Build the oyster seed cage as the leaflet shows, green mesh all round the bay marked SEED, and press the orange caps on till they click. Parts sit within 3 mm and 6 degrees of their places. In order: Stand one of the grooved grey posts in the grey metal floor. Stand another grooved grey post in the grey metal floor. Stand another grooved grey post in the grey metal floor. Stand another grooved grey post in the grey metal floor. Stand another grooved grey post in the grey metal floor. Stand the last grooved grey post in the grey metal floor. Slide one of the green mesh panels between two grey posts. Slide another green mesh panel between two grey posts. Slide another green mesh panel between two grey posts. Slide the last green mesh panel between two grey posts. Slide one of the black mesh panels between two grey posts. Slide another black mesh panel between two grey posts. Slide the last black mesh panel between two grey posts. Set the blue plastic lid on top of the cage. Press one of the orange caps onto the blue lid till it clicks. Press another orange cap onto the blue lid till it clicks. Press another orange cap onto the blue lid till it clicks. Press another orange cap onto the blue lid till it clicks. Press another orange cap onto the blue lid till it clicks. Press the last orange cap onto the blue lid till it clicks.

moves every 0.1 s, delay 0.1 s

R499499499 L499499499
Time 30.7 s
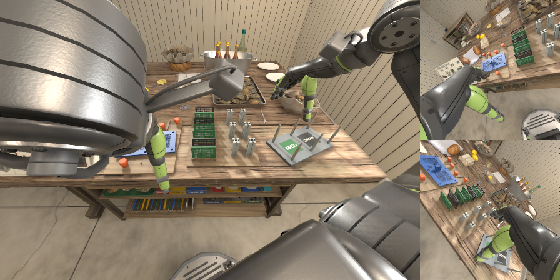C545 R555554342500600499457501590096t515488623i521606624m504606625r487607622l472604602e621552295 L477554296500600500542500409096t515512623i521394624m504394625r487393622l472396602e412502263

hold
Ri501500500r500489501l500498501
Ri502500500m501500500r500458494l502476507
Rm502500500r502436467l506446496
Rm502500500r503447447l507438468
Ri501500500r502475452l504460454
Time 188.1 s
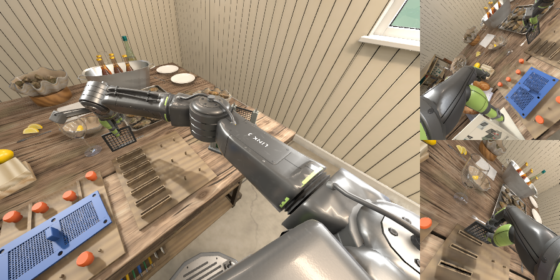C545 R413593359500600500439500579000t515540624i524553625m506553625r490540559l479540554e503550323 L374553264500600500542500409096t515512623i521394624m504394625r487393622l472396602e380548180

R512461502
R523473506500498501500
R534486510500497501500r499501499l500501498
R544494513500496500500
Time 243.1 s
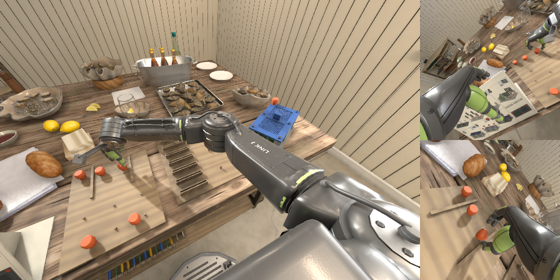C545 R413618342500600500416500555046t515516624i524577625m506578625r490540566l479539560e510563327 L374553264500600500542500409096t515512623i521394624m504394625r487393622l472396602e379548180

R501515499t500505500
R501507500t500505500i500495500m500495500
Rt500504500m500495500
Rt500504500i500496500
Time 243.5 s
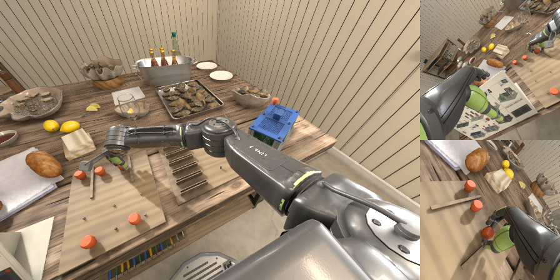C545 R413624342500600500416500555034t515522625i524571625m506571625r490540566l479539560e510567326 L374553264500600500542500409096t515512623i521394624m504394625r487393622l472396602e379548180

Rt500505500i500496500m500495500
Rt500505500i500496500m500495500
Rt500500499i500496500m501500500
Ri500495500m500501500
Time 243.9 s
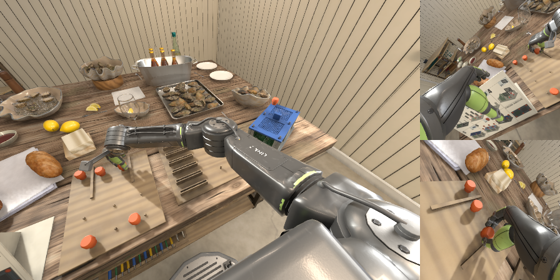C545 R413624342500600500416500555027t515525625i524567625m506567626r490540566l479539560e510567326 L374553264500600500542500409096t515512623i521394624m504394625r487393622l472396602e379548180

Rt500509498i499498499m500496498
R501498500t502523494i499493497m499490496r500500497l500500498
R501491499t502524494i499493497m500489496l501500497
R501481499t502523493i499490497m500488496r500500497
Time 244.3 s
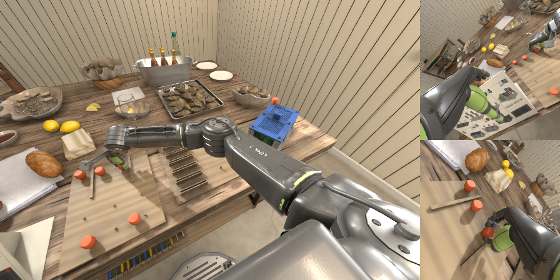C545 R413624342500600500416500555025t515527624i524566625m506567625r490540564l479539559e510567326 L374553264500600500542500409096t515512623i521394624m504394625r487393622l472396602e379548180

R501471500t502524492i498489497m500487495r500500497l501501497
R502464500r500500497e501478504
R502456499t502525492i498488497m499486495l500500498
R502450500r500500497l500500498
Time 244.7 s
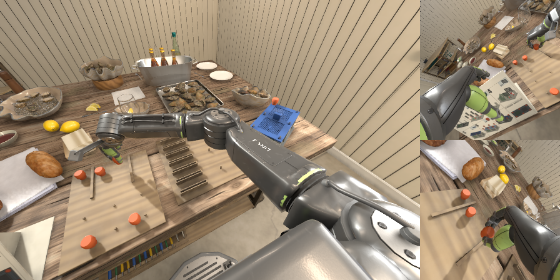C545 R413611342500600500416500555024t515527624i524566625m507567625r490540561l479540555e510561327 L374553264500600500542500409096t515512623i521394624m504394625r487393622l472396602e379548180

R503452500500501500500t503526491l500500498e500473502 Le501501499
R507457501500502500500t503527490i498488496r500501497l500501498e503472502
R517468505500504500500t503528490i498487496m499486494l500501498e510480506
R527480510500507500500m499485494e520488510
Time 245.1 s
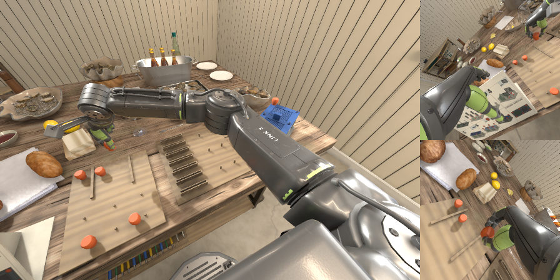C545 R415591342500600500417500556024t515528624i524565625m506567625r490541558l479540553e511549329 L374553264500600500542500409096t515512623i521394624m504394625r487393622l472396602e380548180

R537491515500510500500t503530489i498486495m499484493r499501499l500501499e528493513
R545496518500513501500t503531488l500501499
R549499519500514501500i497485495
R549499518500514500500t503533487m500483493r500501499
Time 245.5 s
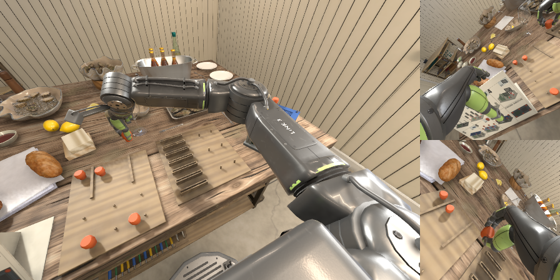C545 R432588349499600501428499569023t515528624i524565625m505567625r490541557l478541551e524546335 L374553264500600500542500409096t515512623i521394624m504394625r487393622l472396602e379548180

R548499518500514500500
R548499519500514500500r500502499e537498506
R549499519500514500500e537497504
R549499519500514499500e536499502
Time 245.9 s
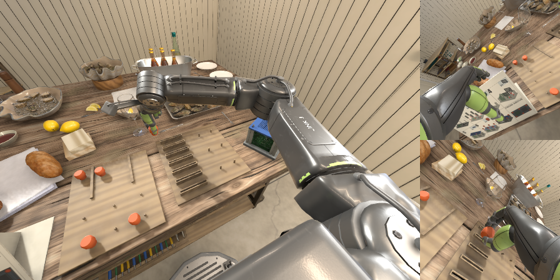C545 R453588358499600501445499583023t515528624i523565625m505566625r490543556l478542551e541546339 L374553264500600500542500409096t515512623i521394624m504394625r487393622l472396602e379548180

R549499519500513499500e535499500
R549498519500513500500e536498498
R549499519500514500500
R549499519500514500500
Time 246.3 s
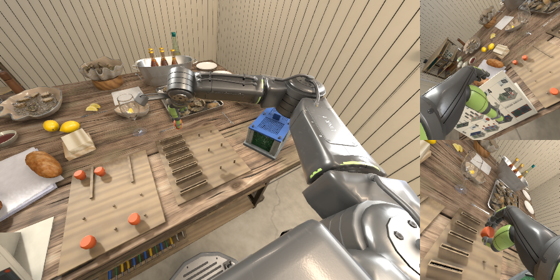C545 R474588366500600501463499593023t515528624i523565625m505566625r490543556l478542551e558545339 L374553264500600500542500409096t515512623i521394624m504394625r487393622l472396602e379548180

R549499519500514500500
R549499519500514500500
R548499518500514500500e530499491
R549499519500514500500e529498490
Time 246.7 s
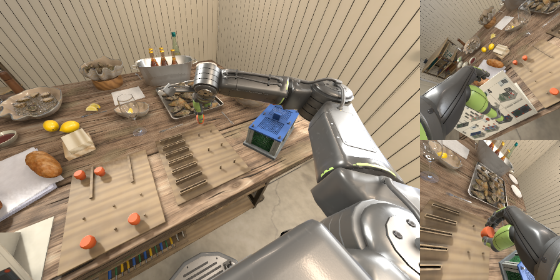C545 R495588375500600501484499599023t515528624i523565625m505566625r490543556l478542551e572547336 L374553264500600500542500409096t515512623i521394624m504394625r487393622l472396602e379548180

R549499519500514500500e528501489
R549500519500514500500e525502489
R549499519500514500500e522501489
R549498519500514500500e522499488
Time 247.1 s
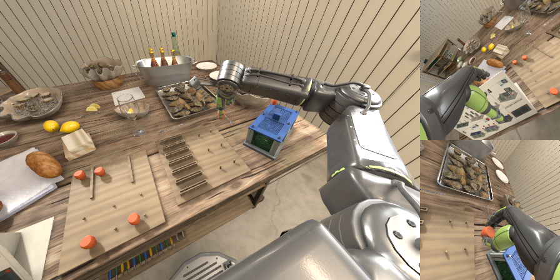C545 R516588384500600501506499600023t515528624i523565625m505566625r490543556l478542551e585547331 L374553264500600500542500409096t515512623i521394624m504394625r487393622l472396602e379548180

R549499518500514500500
R548499518501514500500
R548500518500513499500
R548500519500513499500
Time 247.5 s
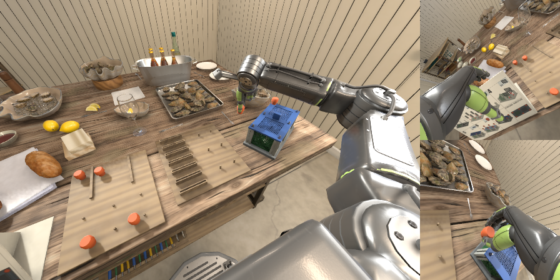C545 R537587392500600502527498596023t515528624i523565625m505566625r490543556l478542551e594547326 L374552264500600500542500409096t515512623i521394624m504394625r487393622l472396602e379548180

R547500518501514500500t502532487
R545500517501513500500
R541501516500512500500e506498495
R536504514500511500500
